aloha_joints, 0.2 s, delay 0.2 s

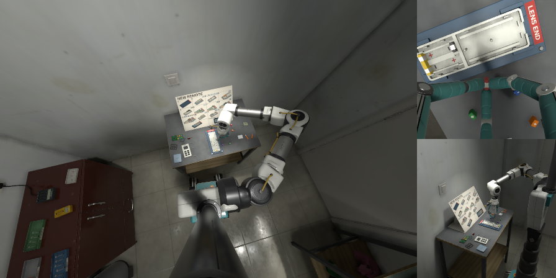R joints 95 49 -112 111 -95 72 -74, 432 -163 60, 1 0 -100, 72 -69 1, 5, tips 0 -9 199, 8 4 199, -7 4 199. Torso joints 391. Base. Camera 48 -17 1071, 36 -5 -93, -14 -99 0
[1.663, 0.850, -1.952, 1.938, -1.659, 1.251, -1.286, 0.03, 0.000, -0.009, 0.199, 0.008, 0.004, 0.199, -0.007, 0.004, 0.199, 0.391, 0.000, 0.000, 0.000]

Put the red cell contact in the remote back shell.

[1.632, 0.775, -1.955, 2.007, -1.701, 1.241, -1.429, 0.00, 0.000, -0.005, 0.198, 0.003, 0.000, 0.197, -0.004, 0.002, 0.197, 0.391, 0.000, 0.000, 0.000]
